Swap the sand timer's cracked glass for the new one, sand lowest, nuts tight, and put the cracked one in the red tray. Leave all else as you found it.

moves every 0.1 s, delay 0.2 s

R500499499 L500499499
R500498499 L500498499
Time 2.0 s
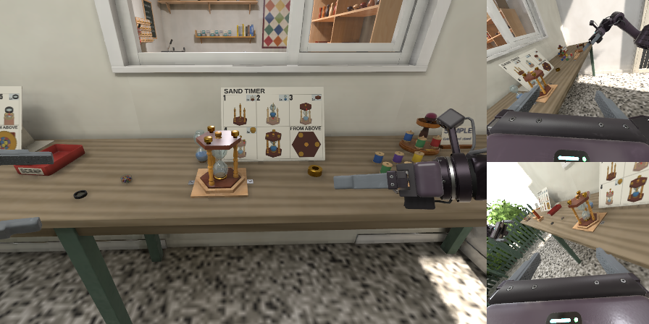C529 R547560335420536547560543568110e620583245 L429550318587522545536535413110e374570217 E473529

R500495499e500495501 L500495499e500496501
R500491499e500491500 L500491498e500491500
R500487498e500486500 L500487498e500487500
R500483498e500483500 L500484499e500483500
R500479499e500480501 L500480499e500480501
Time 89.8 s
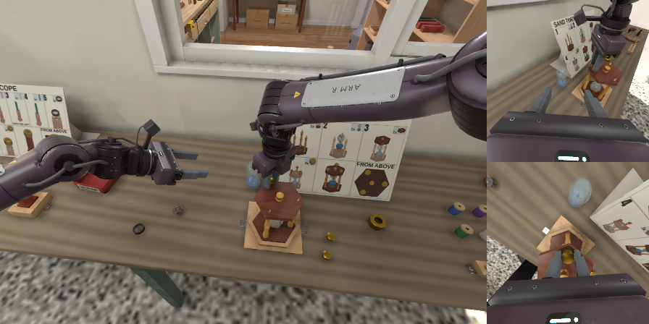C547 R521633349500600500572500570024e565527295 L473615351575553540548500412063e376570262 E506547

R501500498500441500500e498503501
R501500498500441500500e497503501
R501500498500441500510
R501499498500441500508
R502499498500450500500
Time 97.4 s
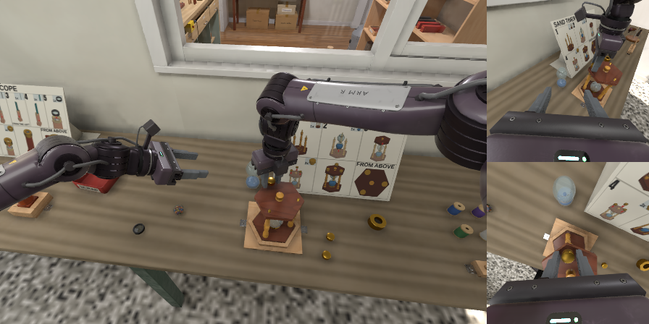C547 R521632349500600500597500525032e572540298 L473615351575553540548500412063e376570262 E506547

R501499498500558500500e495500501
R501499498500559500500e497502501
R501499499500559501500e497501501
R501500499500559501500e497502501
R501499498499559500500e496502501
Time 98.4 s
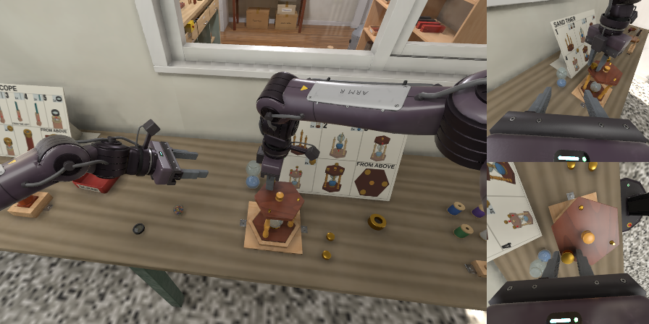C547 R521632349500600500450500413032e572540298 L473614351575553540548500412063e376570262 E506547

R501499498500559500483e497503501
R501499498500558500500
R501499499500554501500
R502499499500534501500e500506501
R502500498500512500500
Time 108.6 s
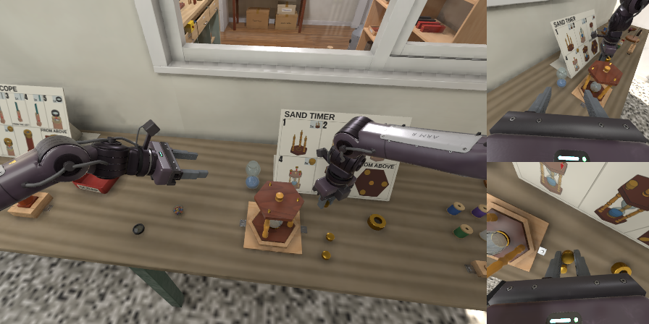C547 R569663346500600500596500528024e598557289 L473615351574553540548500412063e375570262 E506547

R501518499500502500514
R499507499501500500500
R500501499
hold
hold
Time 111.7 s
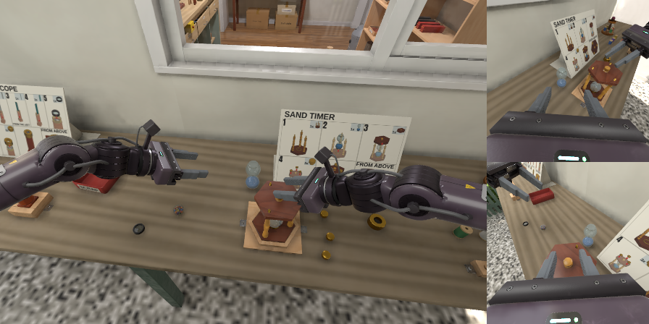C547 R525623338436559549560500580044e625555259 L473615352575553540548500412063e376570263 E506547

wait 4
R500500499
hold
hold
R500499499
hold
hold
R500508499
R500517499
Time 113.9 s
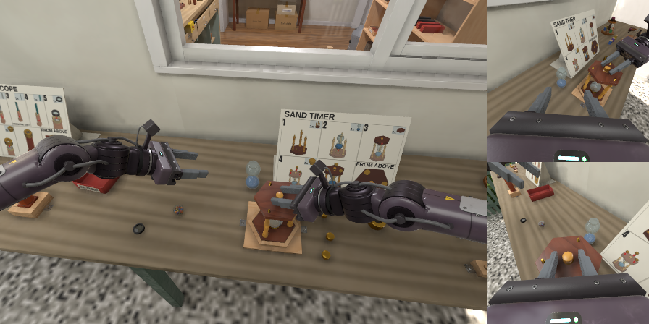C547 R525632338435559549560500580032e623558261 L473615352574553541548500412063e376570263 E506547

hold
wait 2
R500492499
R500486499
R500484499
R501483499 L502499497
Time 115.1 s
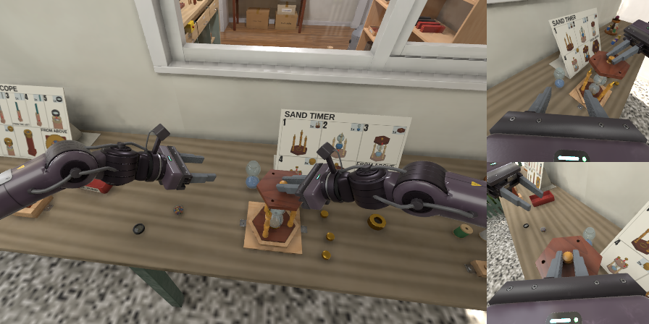C547 R527619340435559549560500580020e625554258 L479616348571555544553500415063e376572263 E506547

R545499528e502497497 L543505476499488503500
R544499528 L543506476499489502500
R542498528 L542506476499489502500
R541499527 L541506476499488502500
R540499525 L539508478499489502500
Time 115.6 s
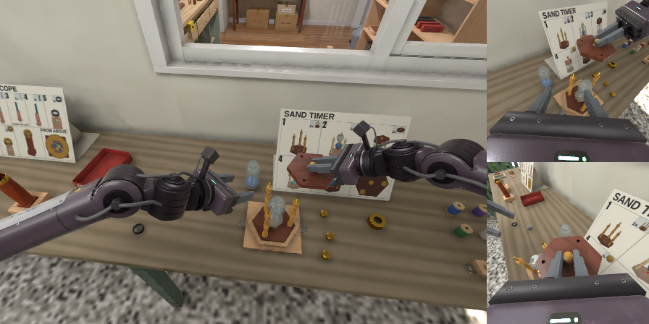C547 R550618355435559549560500580020e626552254 L502619335558559556570499428063e386586273 E506547

R534499521 L530519486499492501500
R524498515 L520530494500495500500
R510498507 L508530500500497500500e505494510
L501524503
L498514503
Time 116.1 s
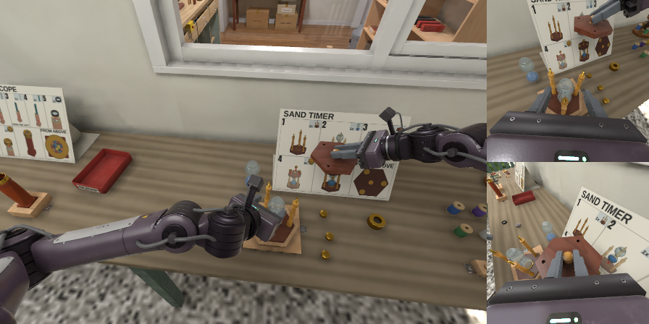C547 R568618366435558549560500580020e624552258 L519630327548562563580500440063e403600282 E506547

L498506501
R500499499
hold
hold
hold
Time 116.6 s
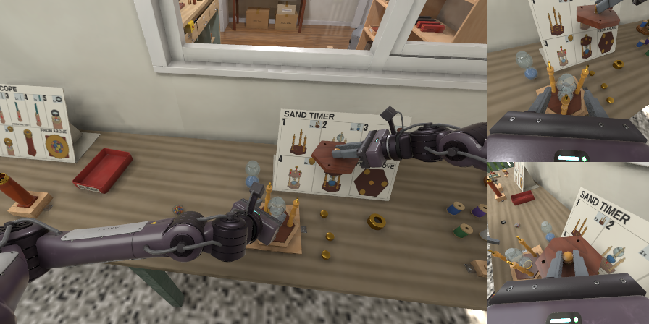C547 R568618367435559549560500580020e624552258 L520635329547561563580500440063e404598284 E506547

hold
hold
R498498499 L498500498
R497498499 L497500499
L497500499
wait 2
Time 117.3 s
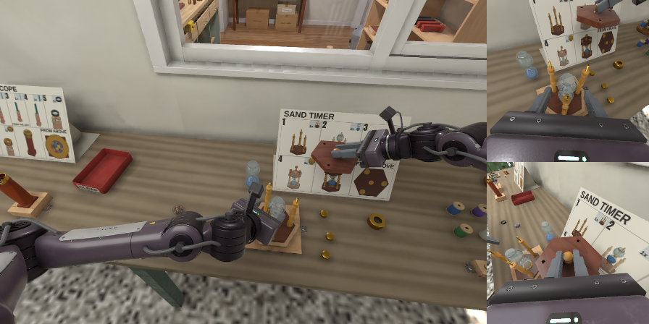C547 R568618367435559549560500580020e624552259 L519635329547561563580500440063e403598284 E506547

L503508505
L507517512500500501500
L509519515
L510517514
L509515513
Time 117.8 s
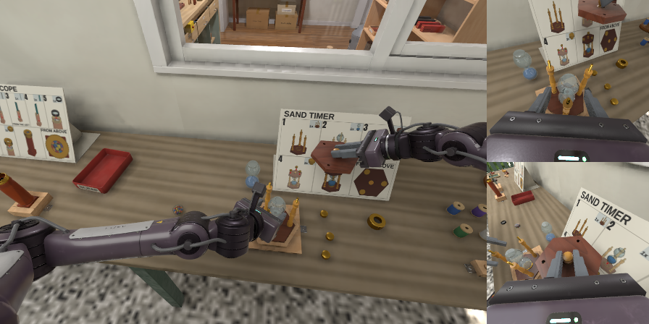C547 R568618367435559549560500580020e624552259 L522640333547562563580501440063e406598285 E506547

L507511511
L503506505
hold
L499499499
L499499499500500500495
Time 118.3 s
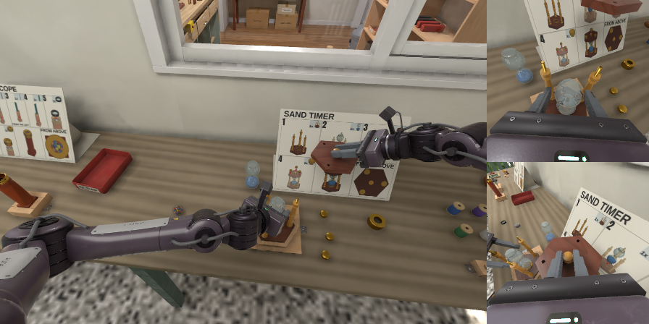C547 R568618367435559549560500580020e624552258 L526646338547562563580501440063e411600288 E506547

hold
hold
L499499499500500500495
hold
L499499499501500499495
hold
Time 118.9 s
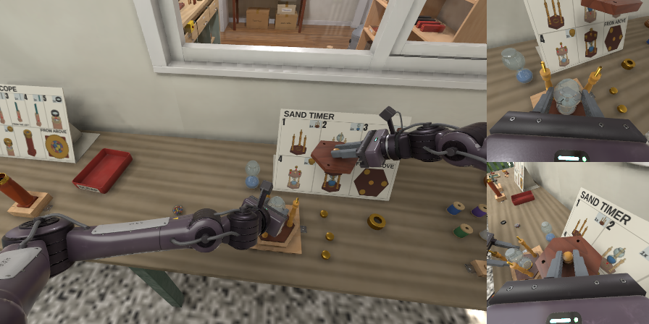C547 R568618367435559549560500580020e624552259 L526646338547562563580501440053e411600288 E506547

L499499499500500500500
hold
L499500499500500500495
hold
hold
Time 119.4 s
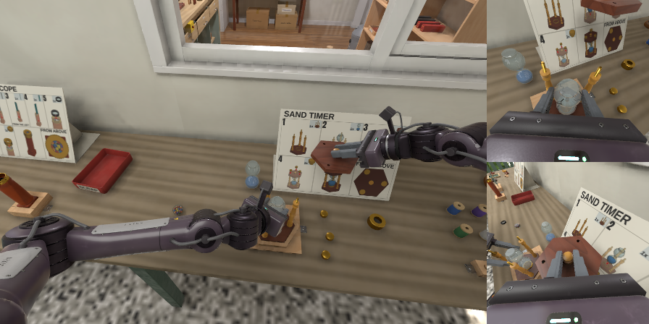C547 R568618367435559549560500580020e624552259 L526646338547562563580501440052e411600288 E506547

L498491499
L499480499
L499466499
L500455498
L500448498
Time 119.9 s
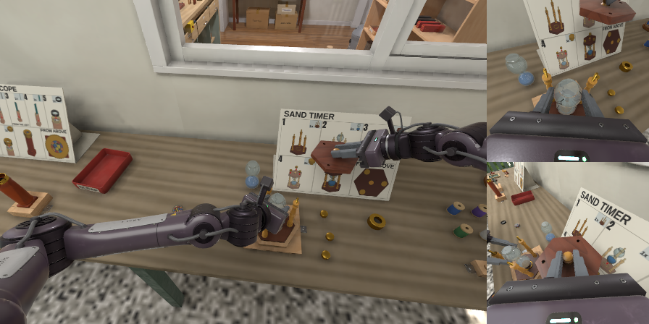C547 R568618367435559549560500580020e624552258 L526641338547562563580501440053e411600288 E506547

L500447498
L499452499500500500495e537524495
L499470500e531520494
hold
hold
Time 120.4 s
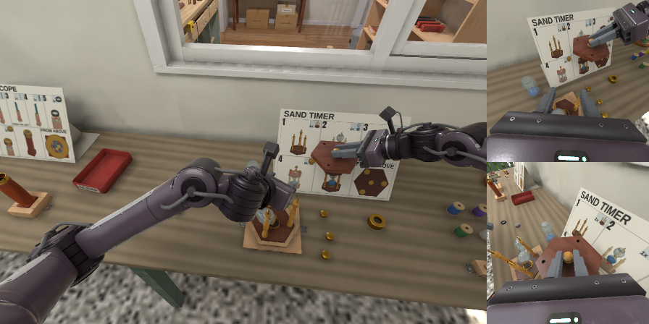C547 R568618367435559549560500580020e624552259 L526614338548561563580500440047e420606287 E506547

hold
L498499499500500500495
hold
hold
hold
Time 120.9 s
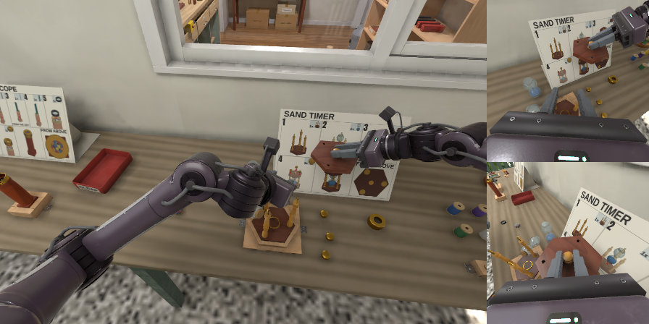C547 R568618367435559549560500580020e624552259 L526614338547562563580501440037e424609286 E506547

hold
L493506503493497496531
L485513508484493491500
L479520512477489488500
L476525514473486487500e502501499
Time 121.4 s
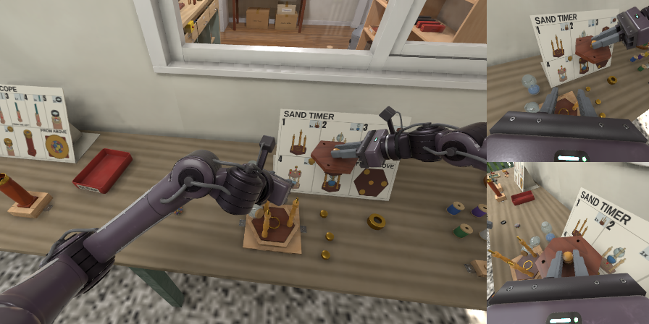C547 R568618367435559549560500580020e624552259 L524616340548564560582493443037e424610285 E506547

L474527515470485488500e488486513
L473525516469483489500e479474521
L473525515469482491500e479469522
L472525515469481493500e482467522
L472525515470481496500e488467522
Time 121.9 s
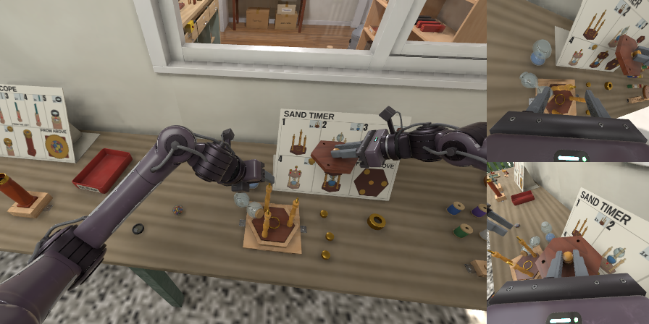C547 R568618367435559549560500580020e624552258 L510631349550580531586450489068e418604288 E506547

L473525515470480497500e496467523
L473524515470479499500e503467523
L473524515471480501500e512468524
L479526512474482502500e521474523
L487528509480485503500e528482520
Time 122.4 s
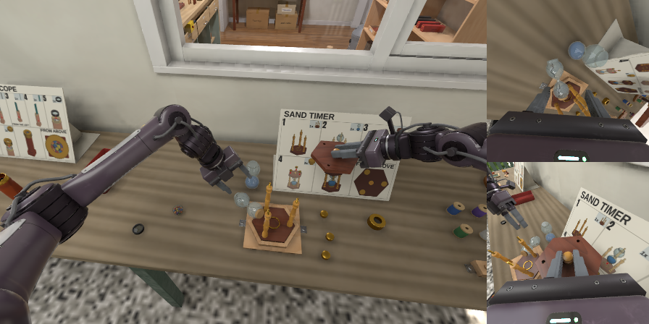C547 R568618366435559549560500580020e624552258 L497644357548588504578456545068e415590298 E506547

L496524503489492503500e524490513
L504518498e515496507
L504511497e508498503
L502504498e506497503
Le505497502
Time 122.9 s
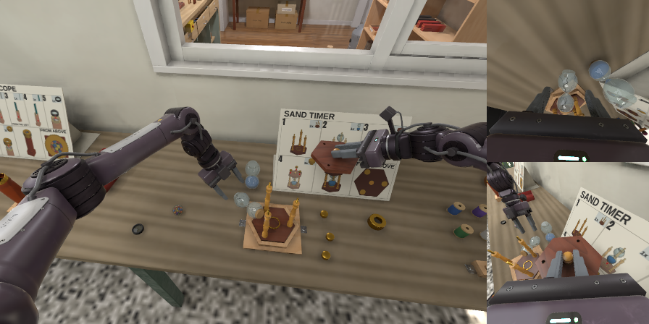C547 R568618366435559549560500580020e624552258 L494657360545589490569473567068e424581305 E506547

hold
hold
hold
hold
hold
L504510497
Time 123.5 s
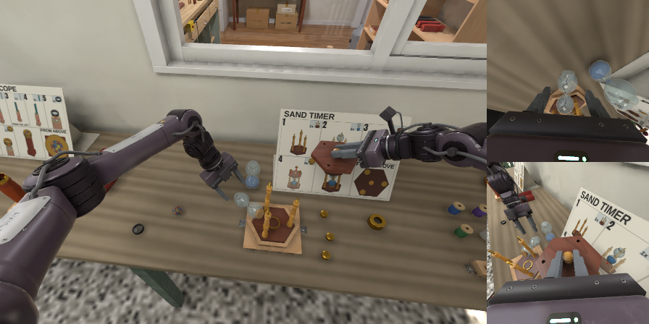C547 R568618366435559549560500580020e624552258 L494658360545589490569472567068e424581306 E506547

L509520496
L510522495
L509519496
L508518496
L507515497
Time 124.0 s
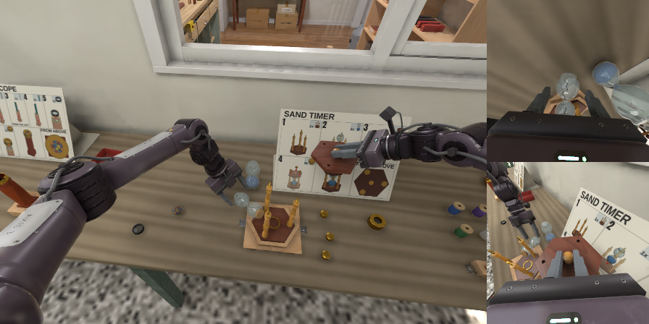C547 R568618366435559549560500580020e624552258 L498666359545589490569473567068e428583305 E506547

L504509498
hold
hold
L499498498500500500494
hold
L499499498
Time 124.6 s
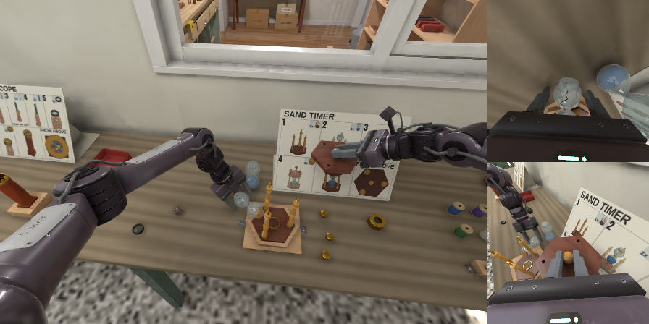C547 R568618366435559549560500580020e624552258 L501672359545589490569473567068e433586305 E506547

hold
L499499498500500499494
hold
L499499498500500500494
hold
L499499498500500500494
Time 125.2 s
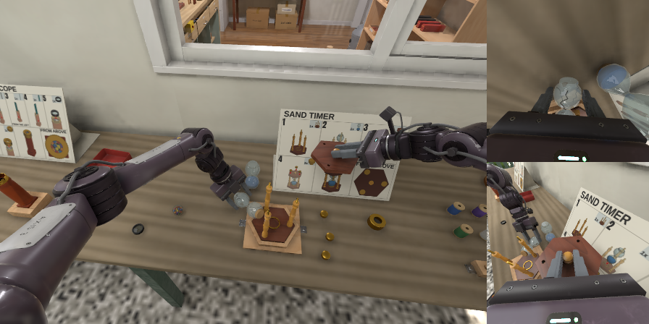C547 R568618366435559549560500580020e624552258 L501672359545588490569472567051e433586305 E506547

hold
L499499498500500500494
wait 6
L495490498
L490481499
L483474501
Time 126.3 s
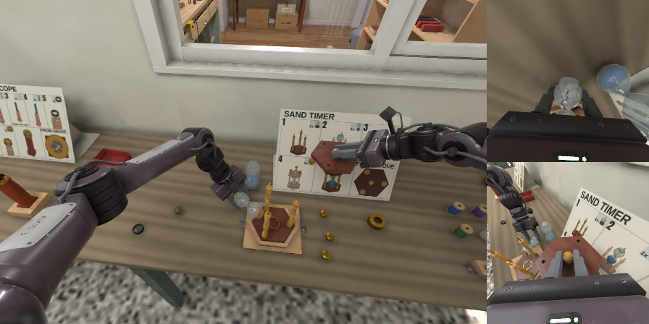C547 R568618366435559549560500580020e624552258 L501671358545589489569473567051e432585305 E506547

L479470501
L475466501e480482501
L473466501e479474502
L470467503502500501500e478473501
L466469504504500503500e478475499
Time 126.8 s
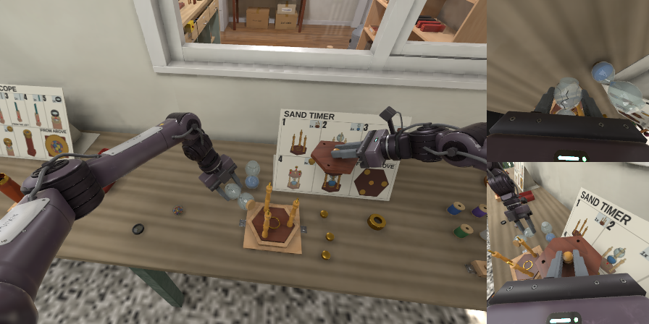C547 R568618366435559549560500580020e624552258 L492658360545589490569472567051e422580305 E506547

L461475505507501506500e476476494
L457481506510500508500e475482491
L456488507512500510500e476487488
L458492509513500511500
L459493509514500512500
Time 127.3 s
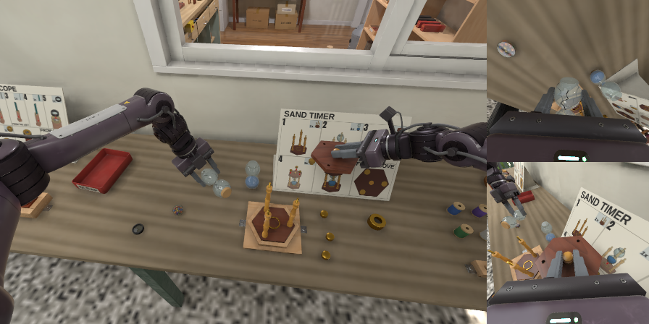C547 R568618366435559549560500580020e624552258 L472643363537593500572471563051e406567301 E506547

L459492508514500512500
L459493508514500511500
L459493508514499511500
L459492509514499511500
L458491509514500512500
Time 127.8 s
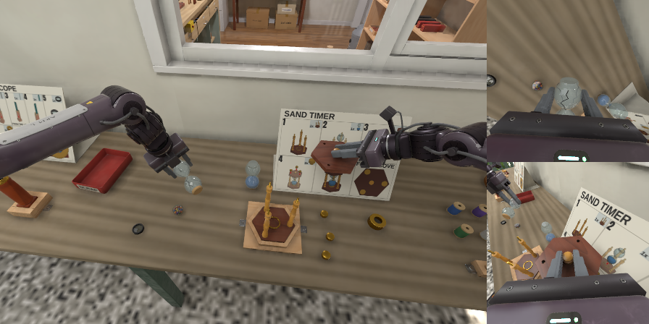C547 R568618366435559549560500580020e624552258 L450639368517595525578472556051e394562293 E506547

L459491508514500512500
L460491508515500511500
L460491508514500511500
L459490508514500512500
L459490508514500512500
